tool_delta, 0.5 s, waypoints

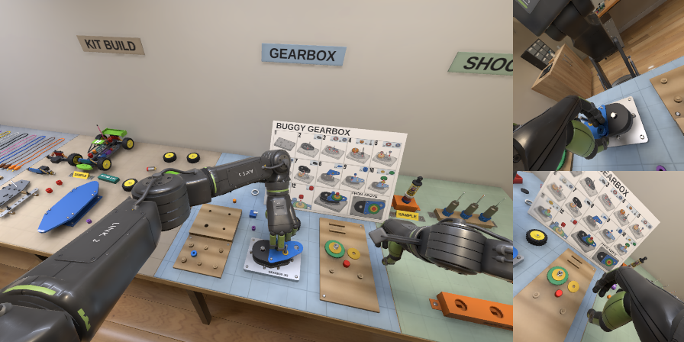R 316 514 290, 0 100 -1, 21 1 98, 30, tips 15 25 124, 24 69 126, 6 69 125, -10 40 66, -21 39 59. L 50 562 358, 2 100 1, -11 -1 99, 24, tips 15 -28 125, 24 -66 125, 7 -67 126, -10 -40 66, -22 -39 59. Base. Camera 628, 0 65 76, 100 0 0

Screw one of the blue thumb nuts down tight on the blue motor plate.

R501500500500500500501t500500500i500500500m500500500r500500500l500500500 L502502500500500500500t500500500i500501500r500500500l500500500 B500500500
